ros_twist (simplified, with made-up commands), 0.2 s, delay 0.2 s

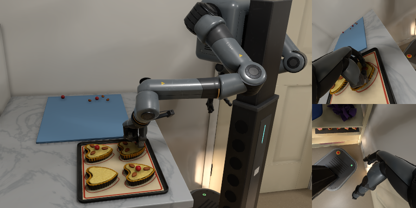R 152 -183 782, -54 4 -84, 83 20 -52, 96, tips 17 -13 122, 29 106 123, 6 107 125, -18 107 121. L 90 504 854, -1 0 -100, -94 33 0, 1, tips 17 -33 108, 25 -56 109, 6 -44 69, -13 -41 61. Base. Camera -616 1225 1432, 60 -70 -38, -75 -67 4

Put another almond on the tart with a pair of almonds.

right_twist: {linear: {x: 0.000, y: 0.000, z: 0.000}, angular: {x: 0.00, y: 0.00, z: 0.00}}
right_gripper: {position: 0.096}
right_thumb: {thumb_x: 0.000, thumb_y: 0.000, thumb_z: 0.000}
right_index: {index_x: 0.000, index_y: 0.000, index_z: 0.000}
right_middle: {middle_x: 0.000, middle_y: 0.000, middle_z: 0.000}
right_ring: {ring_x: 0.000, ring_y: 0.000, ring_z: 0.000}
left_twist: {linear: {x: 0.000, y: 0.000, z: 0.000}, angular: {x: 0.00, y: 0.00, z: 0.00}}
left_gripper: {position: 0.000}
left_thumb: {thumb_x: 0.000, thumb_y: 0.000, thumb_z: 0.000}
left_index: {index_x: 0.000, index_y: -0.005, index_z: 0.004}
left_middle: {middle_x: 0.000, middle_y: 0.000, middle_z: 0.000}
left_ring: {ring_x: 0.000, ring_y: 0.000, ring_z: 0.000}
cmd_vel: {linear: {x: 0.000, y: 0.000}, angular: {z: 0.00}}
